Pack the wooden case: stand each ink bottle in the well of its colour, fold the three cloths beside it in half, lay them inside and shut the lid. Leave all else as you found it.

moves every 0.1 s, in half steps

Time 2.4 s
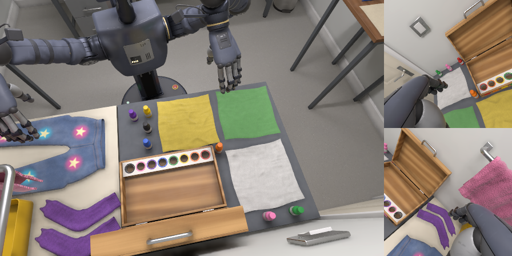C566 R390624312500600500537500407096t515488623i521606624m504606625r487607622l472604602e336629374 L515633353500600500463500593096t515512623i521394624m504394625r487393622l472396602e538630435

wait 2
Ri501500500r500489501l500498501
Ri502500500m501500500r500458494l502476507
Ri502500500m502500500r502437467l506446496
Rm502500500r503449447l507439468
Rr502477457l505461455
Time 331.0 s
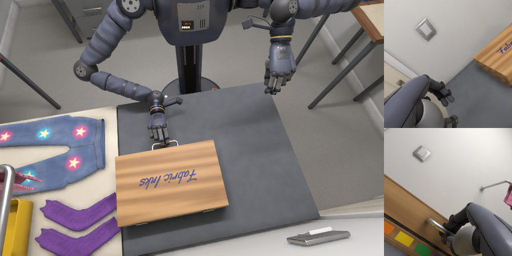C566 R469700320516550415509413451000t516545623i524552625m506548622r490543556l478542551e384676395 L559646352501598483495517598022t515472624i524435625m506434625r490460566l479461559e627618424

R501508506t501523489
R502506504
R502506504m499494497
Rt501523488
hold
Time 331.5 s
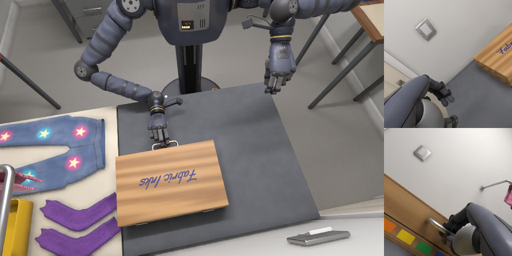C566 R469701320516550415509413451000t515546623i524552625m505548622r490543556l478542551e385677396 L559646352501598483495517598022t515472624i524435625m506434625r490460566l479461559e627618424

hold
R502504504
R502506504
hold
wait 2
R501500506t501512495i498493497m500497498 Lt500509500i500490500m500491500
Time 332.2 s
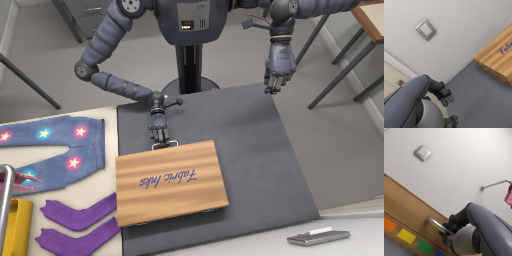C566 R469702320516550415509413451000t515546622i524552625m504548622r490543556l478542551e385677396 L559646352501598483495517598022t515472624i524435625m506434625r490460566l479461559e627618424

R499496508t500499500i500499500m500499500 Lt500518500i500482500m500482500
R499496510t500499500i500501500m500502500 Lt500524500i500476500m500476500
R501496512500500500500t500498500i500503500m500503500 Lt500527500i500475500m500475500
R499496512t500498499i500505500m500504499 Lt500523499i500479500m500476500
R497498512t500493500i501508499m500508500r500499502l500499501
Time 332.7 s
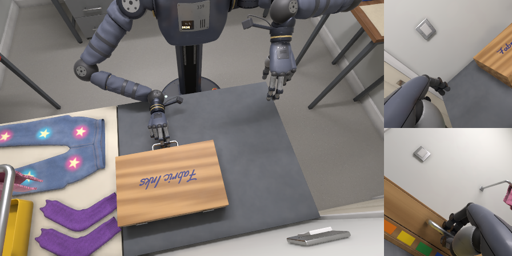C566 R469701321516550415508413451000t515541624i525555626m504553624r490543556l478542551e384677396 L559646352501598483495517598081t515501625i524405626m506406626r490460566l479461559e627618424

R497498512t500481500i499515499m500517500r500500504l500498504 Lt500507498i500495499
R496496514t500470500i499518500m501524500r500499504l500499503 Lt500503499i500497499
R496496516t500469500i500524500m502532500r500498506l501499506
R496494516t500474500i499527500m502526501r500498505
R495488522t500478500i499525500m501525501r500499504l501499504
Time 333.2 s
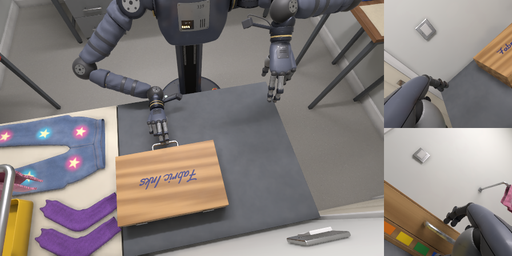C566 R469699325516550415509413451060t516509624i525581626m505586624r490541562l478540557e382676398 L559646353501598482495518598096t515512623i524395625m506394626r490460566l479461559e627618424

R495484528t500483499i499517500m501516501
R490482533r500500502e485486508
R486482535i500504499
R476484529502500500500i500503499
R465488522504500500500
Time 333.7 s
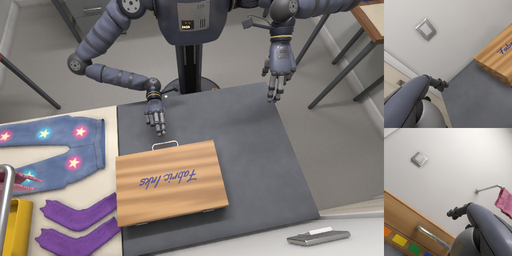C566 R465694334516551415509414450096t515488623i524604625m507606626r490540566l479539559e378672401 L559646353501598483495517598096t515512623i524394624m506394626r490460566l479461559e627618424

R458490515504500500500
R454490513504500500500
R452492512504500502500
R452494514504500502500
R454494513504500500500
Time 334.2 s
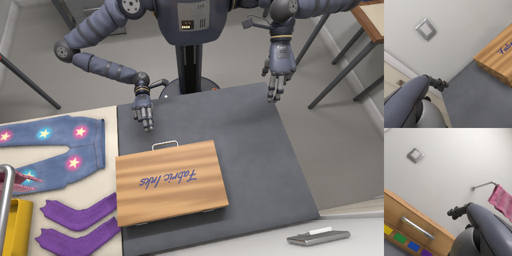C566 R453692338515554417510416447096t515488623i524605624m507606626r490540566l479539559e368661409 L559646353501598483495517598096t515512623i524394624m506394626r490460566l479461559e627618424

R456492513504500500500
R458494511504500500500
R463494510
R471496509502500500500
R475496505502500500500
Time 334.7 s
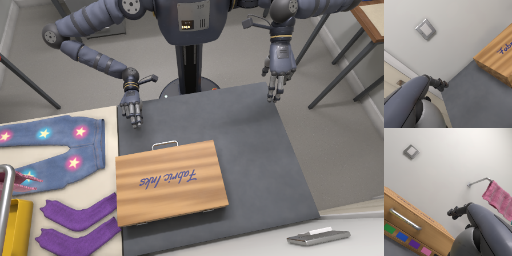C566 R442690341515556419510417445096t515488623i524605624m507606626r490540566l479539559e362650416 L559646353501598483495518598096t515512623i524394624m506394626r490460566l479461559e627618424

R481496504502500500500
R490498503
R496500502
hold
hold
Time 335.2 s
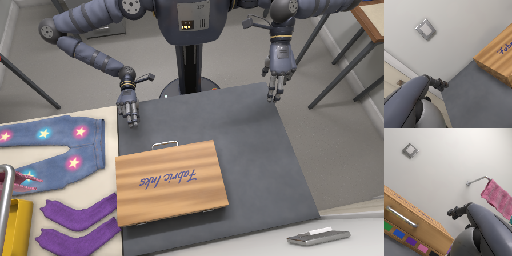C566 R439690341515557419510418444096t515488623i524605624m507606626r490540566l479539559e361647417 L559646353501598483495518598096t515512623i524394624m506394626r490460566l479461559e627618424

hold
hold
hold
hold
hold
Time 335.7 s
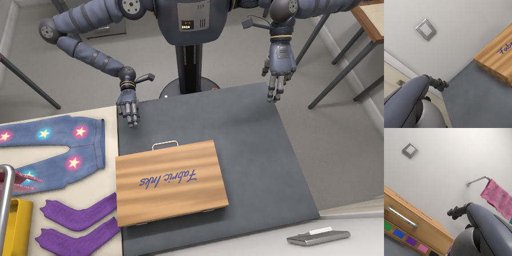C566 R439690341515557419510418444096t515488623i524605624m507606626r490540566l479539559e361647417 L559646353501598483495518598096t515512623i524394624m506394626r490460566l479461559e627618424

hold
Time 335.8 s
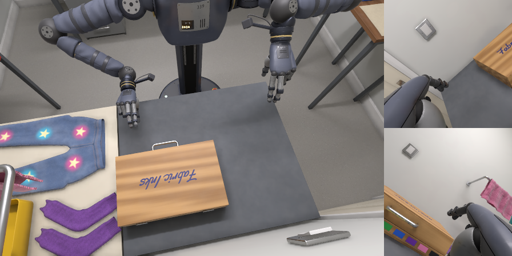C566 R439690341515557419510418444096t515488623i524605624m507606626r490540566l479539559e361647417 L559646353501598483495518598096t515512623i524394624m506394626r490460566l479461559e627618424

hold
hold
hold
hold
hold
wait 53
done
